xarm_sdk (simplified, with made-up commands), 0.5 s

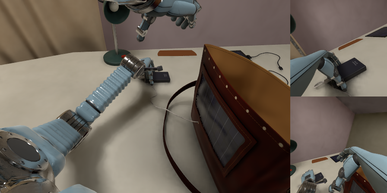R 449 250 352, 21 42 -89, 96 -24 11, 104, tips 16 29 127, 25 149 128, 6 150 127, -12 150 122, -28 153 106. L 647 398 22, 20 -23 -95, -84 -55 -5, 76, tips 17 -41 130, 25 -134 128, 6 -133 128, -11 -131 123, -27 -134 106. Camera 103 48 495, 59 42 -69, 58 -81 0
right.set_servo_cartesian([449.2, 249.9, 352.0, 172.9, -26.8, 79.1])
right.set_gripper_position(820)
right.move_thumb(16.4, 28.9, 126.8)
right.move_index(25.1, 149.3, 127.9)
right.move_middle(6.1, 149.7, 127.2)
right.move_ring(-11.7, 149.8, 122.1)
right.move_little(-27.8, 152.6, 105.8)
left.set_servo_cartesian([646.6, 397.9, 21.6, -177.1, -17.4, -57.6])
left.set_gripper_position(595)
left.move_thumb(16.6, -41.5, 129.6)
left.move_index(24.7, -134.4, 127.9)
left.move_middle(6.3, -132.7, 127.7)
left.move_ring(-10.9, -130.8, 122.7)
left.move_little(-27.3, -133.8, 106.5)

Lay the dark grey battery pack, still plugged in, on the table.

right.set_servo_cartesian([449.1, 250.2, 351.8, 172.9, -26.8, 79.1])
right.set_gripper_position(824)
right.move_thumb(16.5, 28.6, 126.7)
right.move_index(25.0, 149.4, 128.1)
right.move_middle(6.0, 150.0, 127.5)
right.move_ring(-11.7, 150.0, 122.1)
right.move_little(-27.6, 153.0, 105.2)
left.set_servo_cartesian([646.6, 398.1, 20.9, -176.9, -17.5, -57.6])
left.set_gripper_position(850)
left.move_thumb(16.2, -21.5, 125.9)
left.move_index(24.8, -152.1, 127.5)
left.move_middle(6.3, -152.3, 127.6)
left.move_ring(-10.9, -153.2, 122.6)
left.move_little(-27.2, -152.0, 106.1)
